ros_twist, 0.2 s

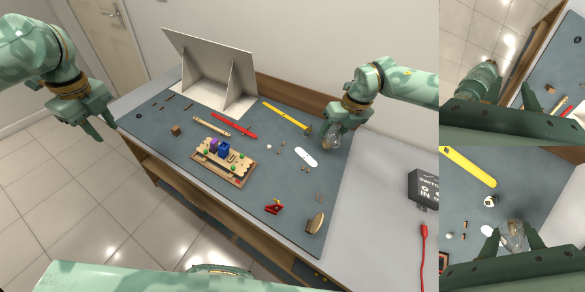R 563 -337 88, 1 0 -100, 6 -100 1, 50. L 424 339 187, 0 1 -100, 95 -30 0, 41. Base. Camera 143 7 513, 62 6 -78, 9 -100 0

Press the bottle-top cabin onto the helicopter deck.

right_twist: {linear: {x: -0.080, y: 0.221, z: 0.039}, angular: {x: 0.02, y: 0.02, z: 0.70}}
right_gripper: {position: 0.040}
left_twist: {linear: {x: 0.000, y: 0.000, z: 0.000}, angular: {x: 0.00, y: 0.00, z: 0.00}}
left_gripper: {position: 0.041}
cmd_vel: {linear: {x: 0.000, y: 0.000}, angular: {z: 0.00}}
